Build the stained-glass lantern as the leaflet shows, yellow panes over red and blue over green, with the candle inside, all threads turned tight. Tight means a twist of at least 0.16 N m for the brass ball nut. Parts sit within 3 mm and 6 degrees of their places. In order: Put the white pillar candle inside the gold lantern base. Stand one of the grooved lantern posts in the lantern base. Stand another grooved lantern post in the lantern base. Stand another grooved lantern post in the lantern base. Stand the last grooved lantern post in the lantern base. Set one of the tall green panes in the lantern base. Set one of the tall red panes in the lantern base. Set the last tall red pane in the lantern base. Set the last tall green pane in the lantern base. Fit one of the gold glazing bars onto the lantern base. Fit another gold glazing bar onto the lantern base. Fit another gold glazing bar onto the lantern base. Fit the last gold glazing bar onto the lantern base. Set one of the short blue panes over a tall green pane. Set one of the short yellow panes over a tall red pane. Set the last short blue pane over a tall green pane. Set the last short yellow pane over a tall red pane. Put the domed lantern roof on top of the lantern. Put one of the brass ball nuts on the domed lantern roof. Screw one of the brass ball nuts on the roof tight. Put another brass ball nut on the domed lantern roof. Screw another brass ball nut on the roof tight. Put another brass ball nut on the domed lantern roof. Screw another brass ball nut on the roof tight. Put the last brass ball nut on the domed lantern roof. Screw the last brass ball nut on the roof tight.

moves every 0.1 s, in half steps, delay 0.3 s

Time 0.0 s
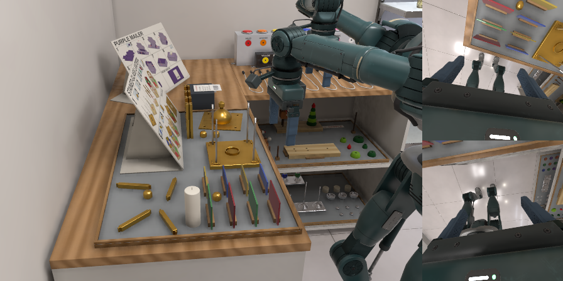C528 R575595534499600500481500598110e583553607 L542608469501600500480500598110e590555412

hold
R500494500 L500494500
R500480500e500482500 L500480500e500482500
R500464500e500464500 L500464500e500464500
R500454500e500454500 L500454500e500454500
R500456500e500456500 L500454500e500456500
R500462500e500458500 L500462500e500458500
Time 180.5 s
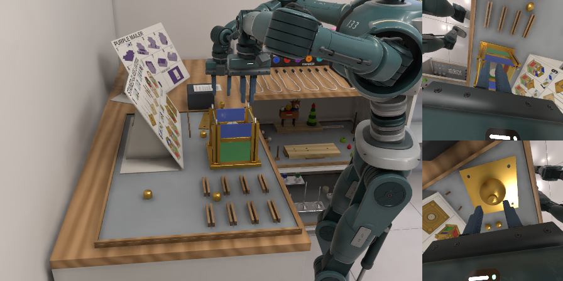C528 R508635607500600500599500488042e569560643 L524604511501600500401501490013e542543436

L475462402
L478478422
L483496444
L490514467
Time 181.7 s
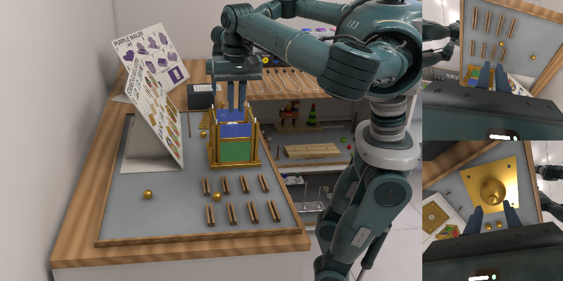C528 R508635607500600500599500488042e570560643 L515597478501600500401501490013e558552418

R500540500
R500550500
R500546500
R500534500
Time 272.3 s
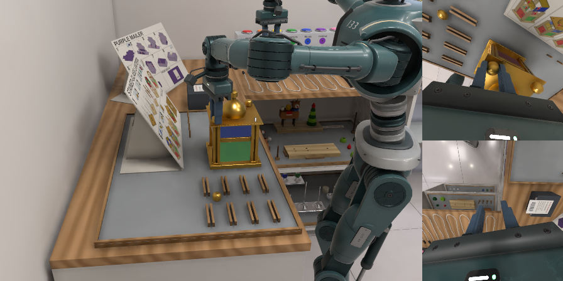C528 R555597637500600500406500465034e621552668 L503624521501600500484500599023e529557452

L503502500498610499500
L503502500498602499500e500500500
L503502500498566499500
L503502500498526499500
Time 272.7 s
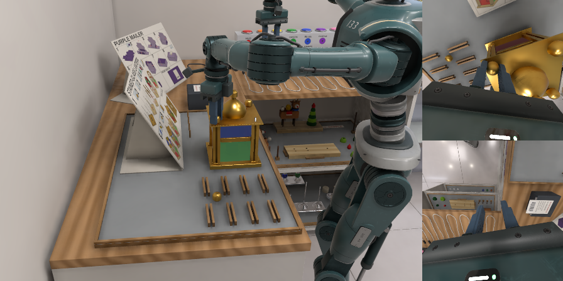C528 R555597637500600500406500465034e621551668 L503624521500600501561499580023e529558452

hold
hold
L503502500500454500510
L503502500500410500500
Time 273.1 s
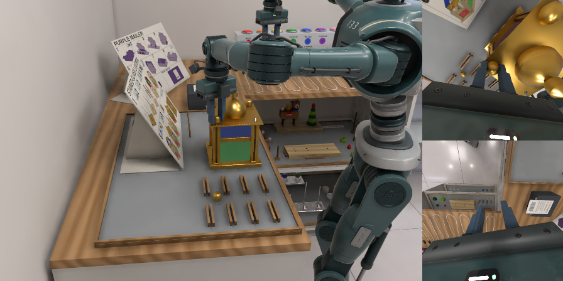C528 R555597637500600500406500465034e621552668 L503624521501600501581499558023e529558452

L500500500498390499500
L500500500498388499500e499492504
L500500500500388500500
L500500500500390500500
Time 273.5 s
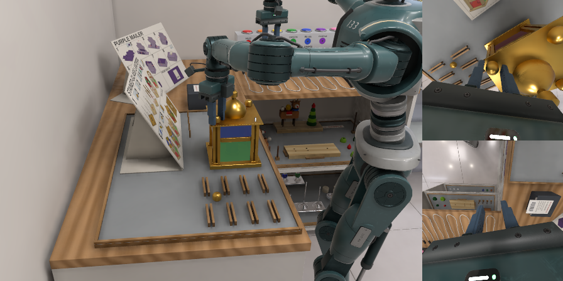C528 R555596637500600500406500465034e621552668 L503624521501600500542500591033e529558452

L498500499500390500500e500490503
L500500500502390501500
L500498500502390501500
L500500500500390500500
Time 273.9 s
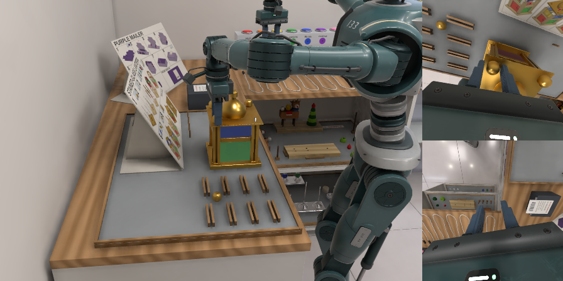C528 R555596637500600500406500465034e621551668 L503624521501600500473501596033e529557452

L500500500500390500500e500490503
L500500500500390500500
L500498500501390498500
L500500500501388498500
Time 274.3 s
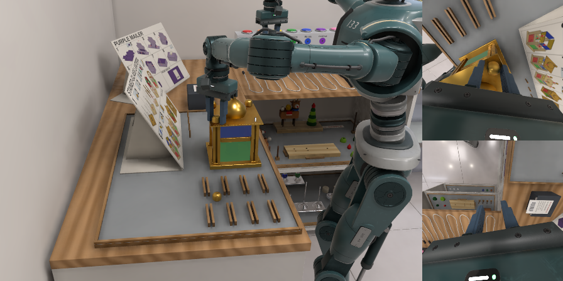C528 R555596637500600500406500465034e621551668 L503624521501600500412501547033e529555452

L500500500502388501500e503488500
L500500500499390502500
L500500500500390500500
L500500500500390500500
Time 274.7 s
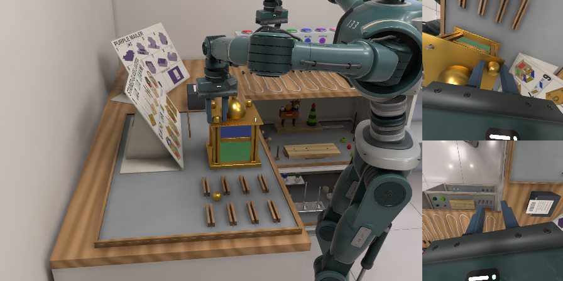C528 R555597637500600500406500465034e621551668 L503624521501600500405501468033e529554453

L500500500500388500500e502488501
L500500500500390500500
L500500500500390500500
L500500500500390500500
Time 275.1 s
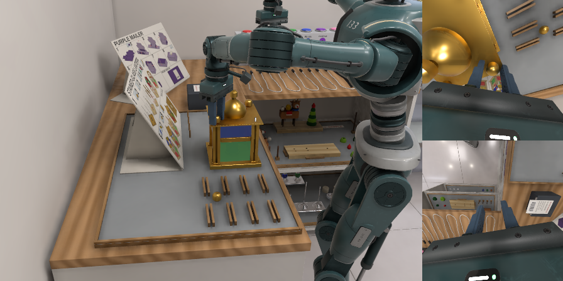C528 R555596637500600500406500465034e621551668 L503624521501600500467500406033e530551453

L500500500500390500500e502486504
L500500500500390500500
L499500502502388501500
L500500500500388500500
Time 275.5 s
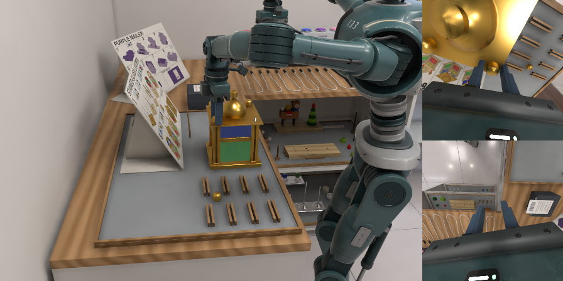C528 R555597637500600500406500465034e621551668 L503624521501600500536500407033e530550454

L500500500500390500500e502486504
L500500500500398500500
L500500500500434500500
hold
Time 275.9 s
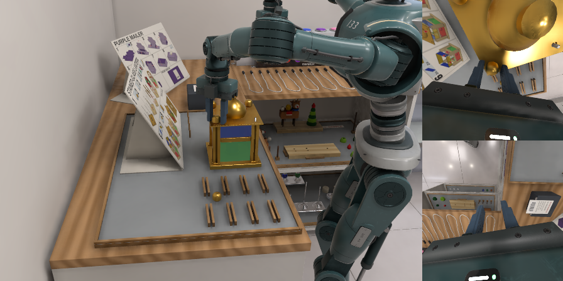C528 R555597637500600500406500465034e621551668 L503624521501600500593499462033e530548455

L500500500500496500500
hold
hold
L500500500500546500486
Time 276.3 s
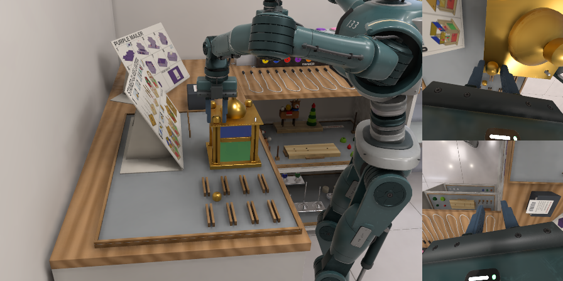C528 R555597637500600500406500465034e621551668 L503624521501600500600499501033e530546455

L500500500500590500500
L500502500500608500500
L503502500500610500500e500508497
L503502500500612500500
L503502500498612499492
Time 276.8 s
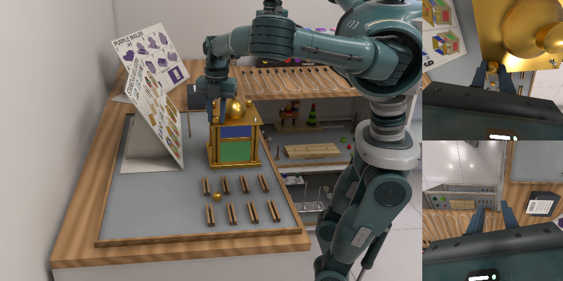C528 R555597637500600500406500465034e621551668 L503624521500600500595500470024e530547455

L503502500498610499500
L503502500500610500500
L503502500500612500504e500506497
L502502501500612500500
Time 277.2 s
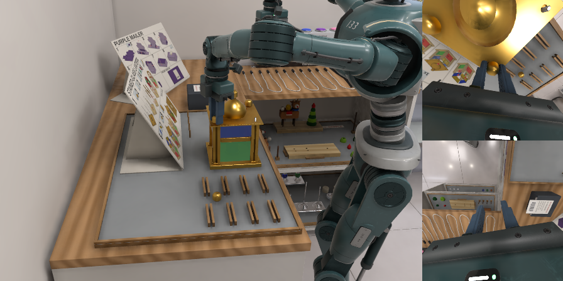C528 R555597637500600500406500465034e621552668 L503624521500600500534500406024e530550454

L502502501500610500500
L502502501500610500500
L503502500500610500500
L502502501500610500500e499504502
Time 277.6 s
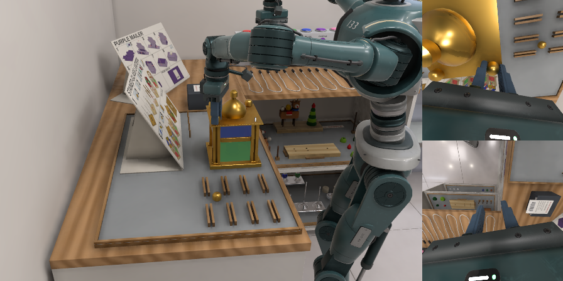C528 R555596637500600500406500465034e621552668 L503624521500600500456501410024e530552453

L502502501499610502500
L502502501499612502500
L502502501498612499500
L503502500498610499500
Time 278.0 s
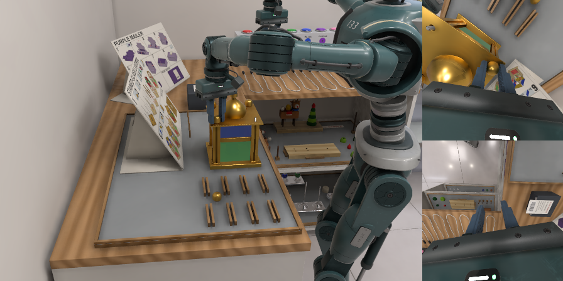C528 R555597637500600500406500465034e621552668 L503624521501600501408501460024e530553453

L503502500500610500500e499504502
L503502500500610500500
L503502500500610500500
L503502500500612500500
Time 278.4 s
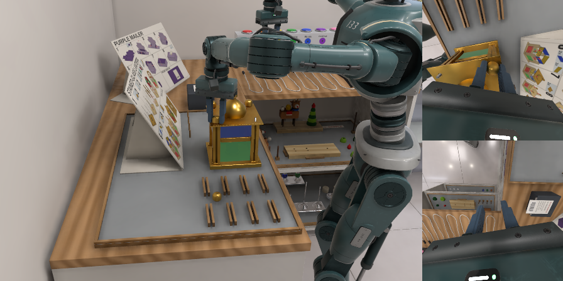C528 R555597637500600500406500465034e621552668 L503624521500600500412500548024e529555452

L503502500498612499500
L503502500498610499500e499502502
L503502500500610500500
L503502500500612500500
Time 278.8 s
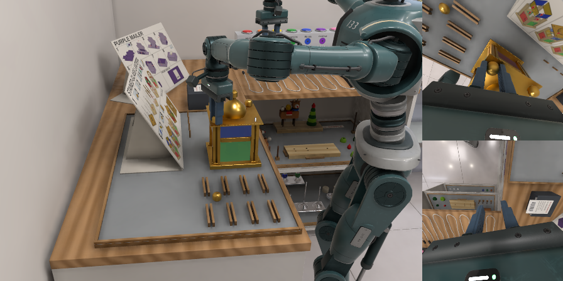C528 R555597637500600500406500465034e621552668 L503624521500600500475500597024e529557452

L503502500498612499500
L503502500498602499500
L503502500498566499500e500500500
hold
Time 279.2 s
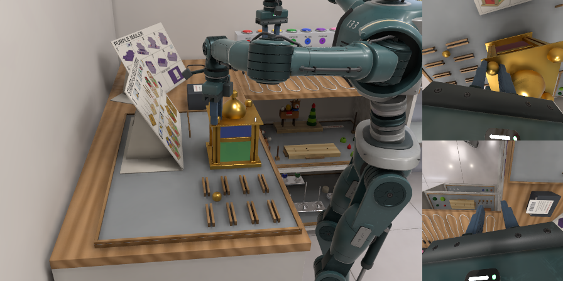C528 R555597637500600500406500465034e621551668 L503624521500600501553499585024e529558452

L503502500500504500500
hold
R500500500 L500500500
hold
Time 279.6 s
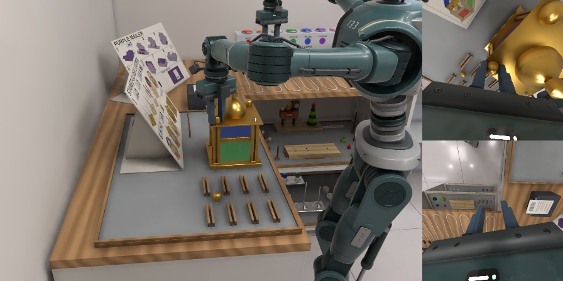C528 R555597637500600500406500465034e621552668 L503624521501600501581499558024e529558452

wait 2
L501500498500456500510
L503502500500412500509
L503502500500392500500
L503502500498392499500e499492504
